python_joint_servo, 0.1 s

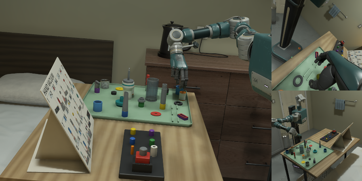R joints 76 113 -87 113 128 -80 -96, 251 -409 117, 0 0 -100, 4 100 0, 55, tips 15 12 124, 24 82 126, 6 82 126, -10 40 66, -22 39 59. Torso joints 648. Base. Camera 880 1192 615, -24 -92 -31, -97 23 7
arm.servo_j([1.326, 1.977, -1.522, 1.967, 2.242, -1.392, -1.669])
arm.gripper.move(0.055)
arm.move_thumb(0.015, 0.012, 0.124)
arm.move_index(0.024, 0.082, 0.126)
arm.move_middle(0.006, 0.082, 0.126)
arm.move_ring(-0.010, 0.040, 0.066)
arm.move_little(-0.022, 0.039, 0.059)
torso.move(0.648)
base.move(0.000, 0.000, 0.000)

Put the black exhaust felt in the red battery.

arm.servo_j([1.295, 1.966, -1.639, 1.886, 2.227, -1.336, -1.827])
arm.move_thumb(0.015, 0.011, 0.124)
arm.move_little(-0.021, 0.039, 0.059)
